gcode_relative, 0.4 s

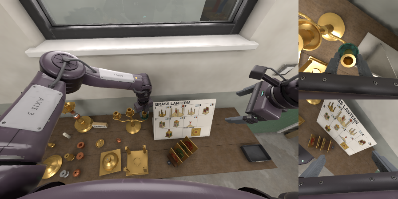R 371 -308 1292, 42 11 -90, 79 -53 30, 110. L 523 44 995, 0 0 -100, 52 -86 0, 39. Base. Camera 132 0 1606, 64 2 -77, 2 -100 0

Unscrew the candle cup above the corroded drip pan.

T2 G91 G1 X0.0 Y-0.2 Z-0.5 A0.0 B0.3 C-44.7 S39.0
